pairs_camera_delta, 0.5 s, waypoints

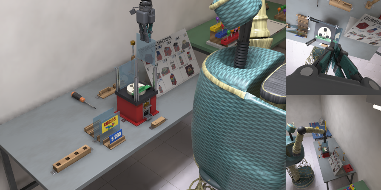R 14 -283 1818, 1 83 55, 70 -40 60, 2. Base. Camera 1191, 0 -83 -55

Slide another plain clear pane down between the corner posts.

position x=-1 y=+4 z=-1 rotation rx=+2.9 ry=-0.5 rz=+0.7 grip=-2 | base forward=+0 left=+0 turn_left=+0.0
